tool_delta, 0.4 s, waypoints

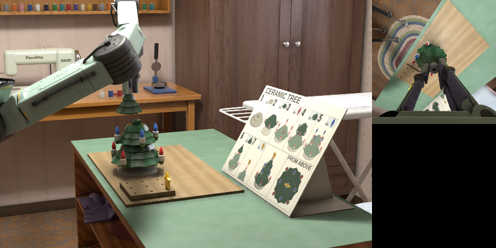R -176 269 1738, 0 100 1, 52 -1 85, 20. Base. Camera 535, 0 22 98, 100 0 0

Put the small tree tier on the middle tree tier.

R460479505500500495480
